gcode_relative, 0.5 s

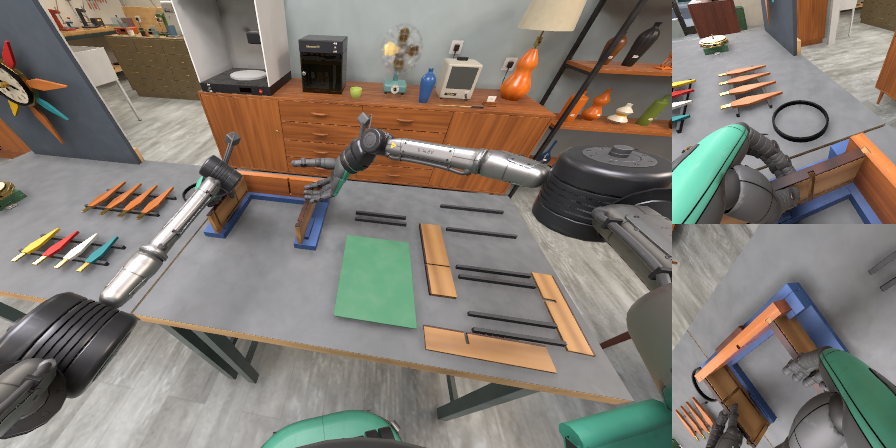R 645 -27 164, 24 96 -16, 26 -22 -94, 90, tips 15 -6 124, 21 100 126, 4 99 125, -12 100 122, -28 100 105. L 715 199 81, 49 -19 -85, -36 -93 -1, 6, tips 16 -36 124, 22 -58 125, 10 -57 126, -10 -40 59, -20 -36 60. Base. Head -10 40. Camera 118 -15 506, 70 -14 -70, -18 -98 1

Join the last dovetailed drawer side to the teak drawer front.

T1 G91 G1 X0.0 Y0.0 Z0.0 A0.0 B0.0 C0.0 S90.1
T2 G91 G1 X0.0 Y0.0 Z0.0 A0.0 B0.0 C0.0 S18.0
T2 M100 (thumb) -1.6 24.6 7.4
T2 M100 (index) 1.6 -15.4 2.9
T2 M100 (middle) 2.2 -17.0 4.4
T2 M100 (ring) 0.1 -0.1 1.2
T2 M100 (little) -0.6 -0.9 0.2
